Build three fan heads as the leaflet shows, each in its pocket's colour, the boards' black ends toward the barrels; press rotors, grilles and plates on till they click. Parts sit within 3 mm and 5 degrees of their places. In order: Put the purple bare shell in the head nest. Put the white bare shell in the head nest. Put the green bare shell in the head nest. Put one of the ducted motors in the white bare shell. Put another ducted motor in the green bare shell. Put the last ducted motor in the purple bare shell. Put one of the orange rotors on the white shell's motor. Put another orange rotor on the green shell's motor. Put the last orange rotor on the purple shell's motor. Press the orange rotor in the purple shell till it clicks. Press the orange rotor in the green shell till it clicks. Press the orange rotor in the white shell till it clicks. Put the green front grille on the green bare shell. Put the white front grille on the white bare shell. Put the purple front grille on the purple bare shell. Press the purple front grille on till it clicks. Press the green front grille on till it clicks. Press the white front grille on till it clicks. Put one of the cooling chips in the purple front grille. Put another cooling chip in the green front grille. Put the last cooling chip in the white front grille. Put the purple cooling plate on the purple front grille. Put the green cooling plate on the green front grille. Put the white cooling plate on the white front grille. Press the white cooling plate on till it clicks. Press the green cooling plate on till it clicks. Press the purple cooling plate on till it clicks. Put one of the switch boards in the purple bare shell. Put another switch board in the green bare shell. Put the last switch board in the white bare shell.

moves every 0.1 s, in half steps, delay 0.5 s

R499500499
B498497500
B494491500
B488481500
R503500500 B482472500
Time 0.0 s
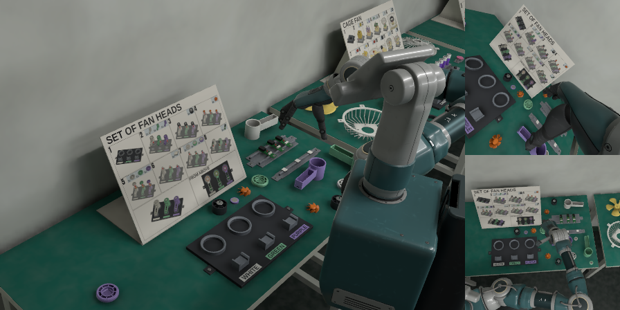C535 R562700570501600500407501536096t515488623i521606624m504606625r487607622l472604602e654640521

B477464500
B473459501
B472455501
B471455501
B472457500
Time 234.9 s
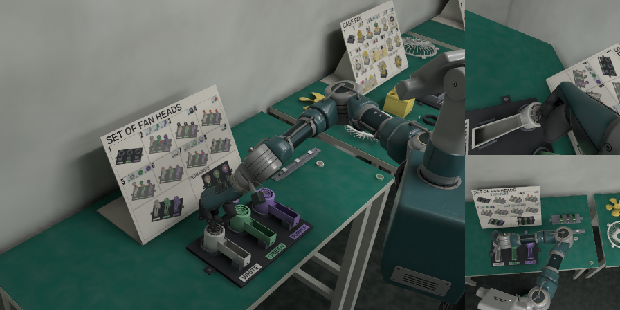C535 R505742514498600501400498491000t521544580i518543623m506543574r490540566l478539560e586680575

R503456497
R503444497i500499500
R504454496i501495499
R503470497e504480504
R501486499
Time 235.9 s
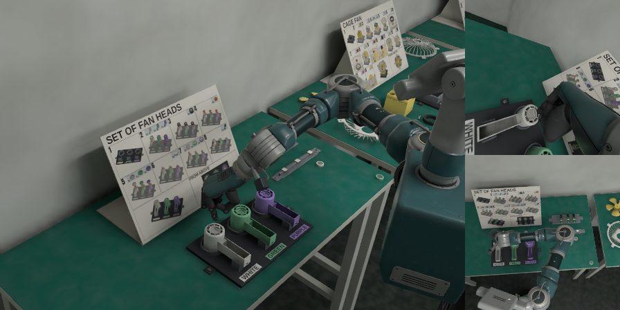C535 R506732514500600501400500491000t521544581i517548625m506543574r490540566l478539560e587674576

R501502496
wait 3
B499498500
B497492500
B494484500
B491474500
B488466500
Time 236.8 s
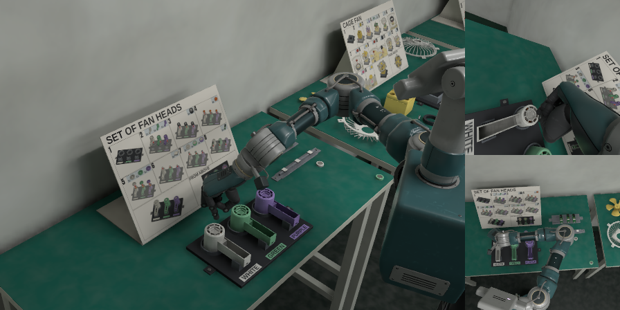C535 R506731514500600501400500491000t521544581i518547624m506543574r490540566l478539560e587674576

B485459500
B483454500
B482449499
B481447499
B480446500
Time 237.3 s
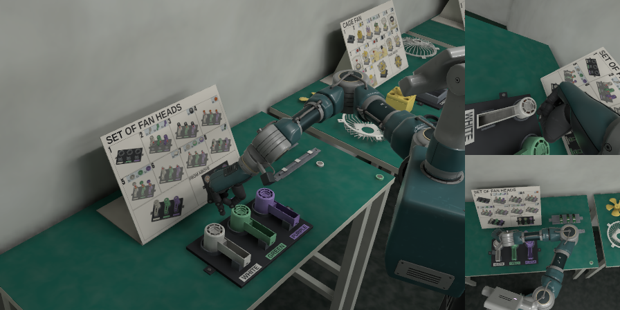C535 R511731519500600501400501491000t521544581i518547624m506543574r490540566l478539560e591674581

B481447500
B482449500
B483452500
R500500497 B484457500
B487464500
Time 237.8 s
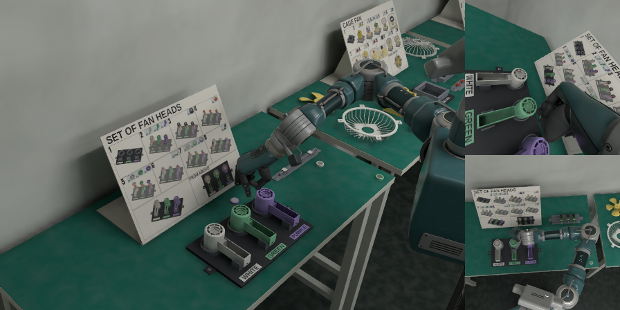C535 R529731540500600501400500491000t521544581i518547624m506543574r490540566l478539560e608674600

B490472500
B493480500
B496488500
hold
hold
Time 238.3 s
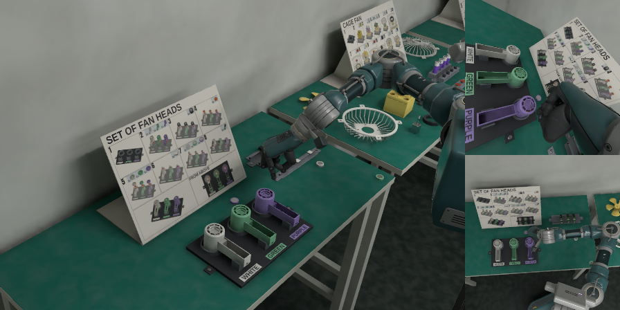C535 R546731560500600501400500491000t521544581i518547624m506543574r490540566l478539560e625674620

hold
hold
hold
hold
hold
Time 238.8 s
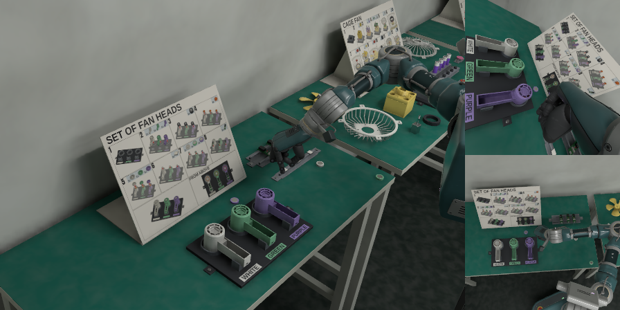C535 R551731566500600501400500491000t521544581i518547624m506543574r490540566l478539560e632674628

hold
Rt499500501i499503501
Rt499499514i498516504
Rt497484536i497536504
Rt495456541i498547500l501500500
Rt495447525i500541495
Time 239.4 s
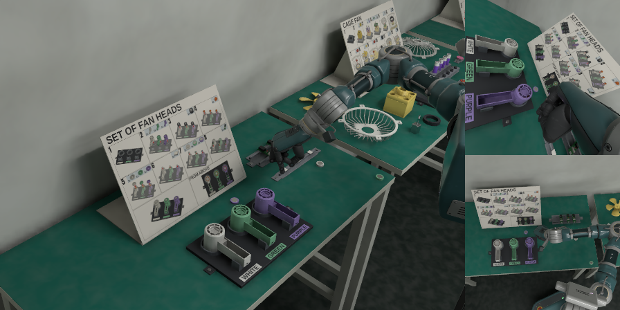C535 R551731566500600501400500491000t521544581i518547624m506543574r490540566l478539560e632674628

Rt498464506
Rt499483498
Rt500494498i500506498
hold
Rt500499500
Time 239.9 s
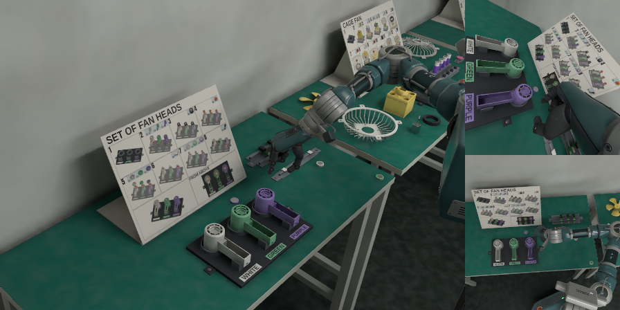C535 R551731566500600501400500491035t517516624i515589628m506543574r490540566l478539560e632674628

hold
hold
hold
R504500504500498500500t500508501i500494501
R508502514500494500500t500513501i500489501
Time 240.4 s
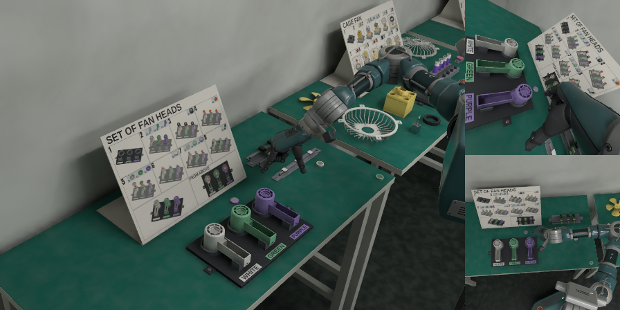C535 R551731566500600501400500491070t515488623i515603625m506543574r490540566l478539560e632674628

R514504526500490500500t500514501i500489500
R520506537500486500500i500494498
R525508548500482500500i500493490
R529510558500478500500t500501497i501489482
R535514569500474500500t500505493i501490485
R539516579501470501500t501511485i501490492
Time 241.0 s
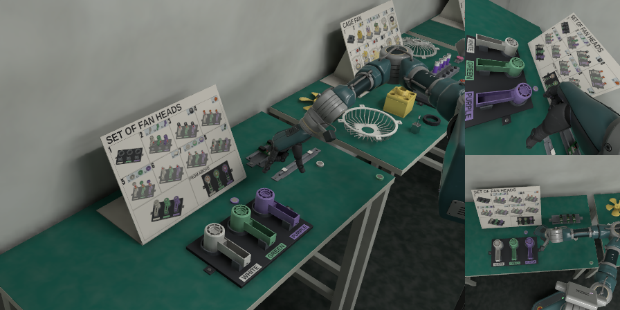C535 R552732567500600501401501490061t515494624i515596627m506543574r490540566l478539560e634674629

R542516585501468501500t500510484i501490498
R542516588500468500500t500510489i501489500e568492506
R542518588500468500500t501509496i501495500e562494503
R542518588500466500500t501511499i500496500e551502500
R545522588500466500500t500502500i500498499e541506499
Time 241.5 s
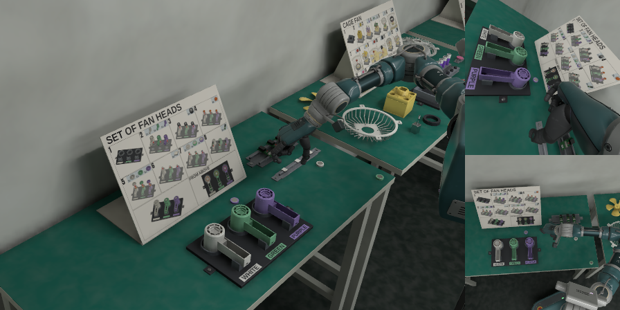C535 R558734581501600501404501473039t516506622i516578609m506543574r490540566l478539560e649673633

R543522586500466500500t500500499i501495498m500500498r500500499l501501498e530504499
R541526581501468501500i500499500m500500501r500500501l501500500
R535530572501472501500t501504500m500500501r500500501
R528534557500478500500l500500501
R521534541500482500500t501504500
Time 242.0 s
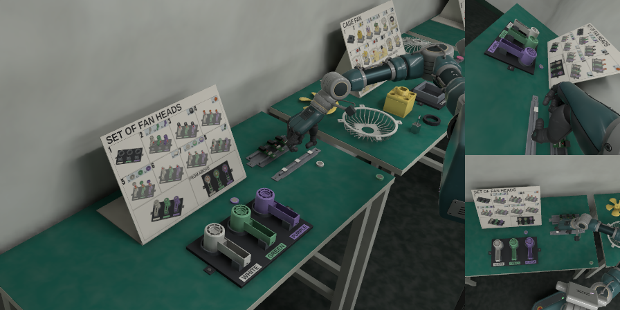C535 R568739601500600501414501450018t517522607i517567608m506543574r490540566l478539560e666672634

R513530521t500502499i501497499m500500499r500500499l500500499
R507524510503496500500t500506497i501494497m500500497r500500497l500500497
R503514500t500501500i500501500m500500501r500501500l501500500
Rm500500501r500500501l500500501
R500498497500500500500
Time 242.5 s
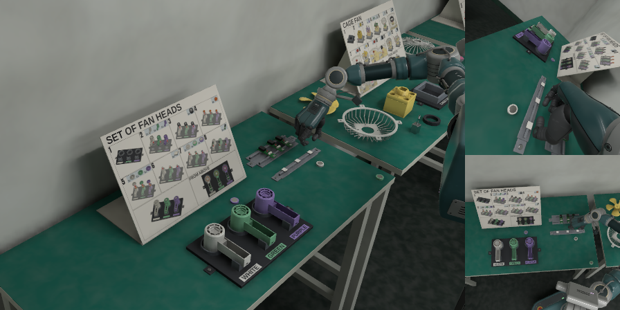C535 R579747624500600501431500427012t517527607i518564608m506543574r490540566l479539560e671674634

hold
hold
hold
hold
R500498497
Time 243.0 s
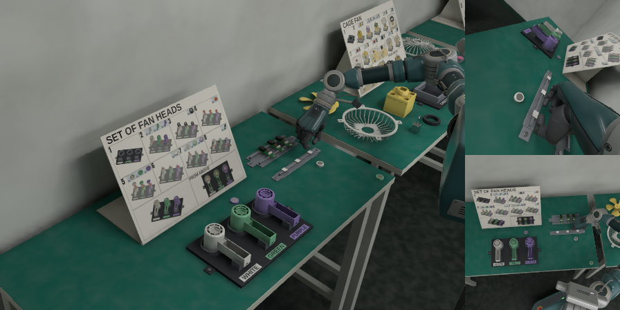C535 R581752627500600501435501424007t518531605i518562607m506543574r490540565l479539559e670676634

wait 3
R503502497
R506508497
R506518497500500497500
R503524497
R501524496
R501518499
R501512499
R500510497
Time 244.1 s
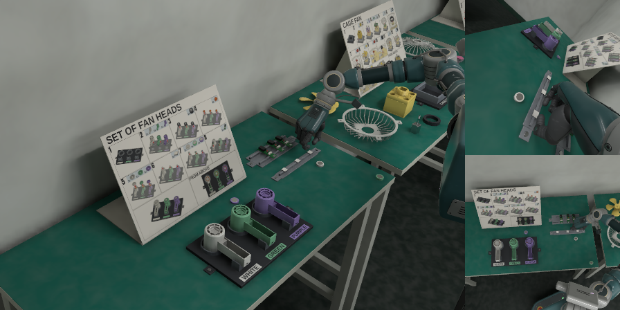C535 R581753627500600501435501424009t518529606i518565607m506543574r490540566l478539560e670676634

hold
hold
hold
R503498497t500502500i500498500
Rt500505500i500496500
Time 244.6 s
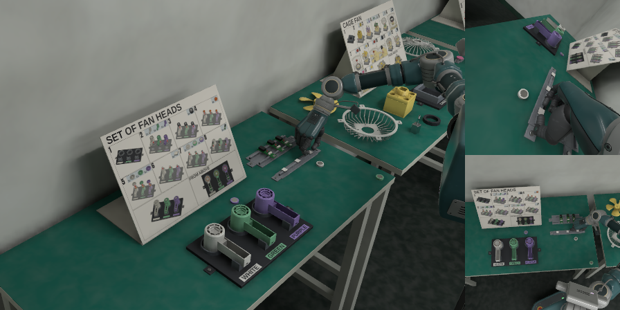C535 R582758627501600501435502424009t518529606i518565607m506543574r490540566l478539560e668678634

Ri500495500
Ri501495500
Ri501495500
Rt500497500i500499500
Rt500501498i500498498m500500499r500500499l501500499
Ri500498498m500500497r500500497l501500497
